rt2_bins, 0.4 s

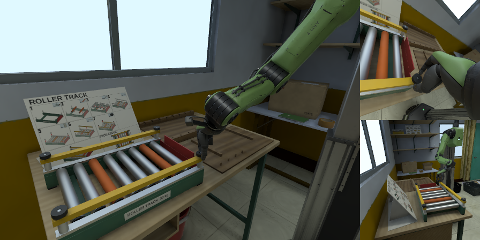R 318 -468 126, -4 -3 -100, -74 -67 5, 19, tips 15 23 125, 15 71 125, 6 43 74, -10 41 66. Base. Camera 820 -191 445, -75 -56 -34, -61 79 4

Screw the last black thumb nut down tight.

0 127 128 149 130 130 160 137 128 113 128 128 143 128 128 128 128 128 128 128 128 128 128
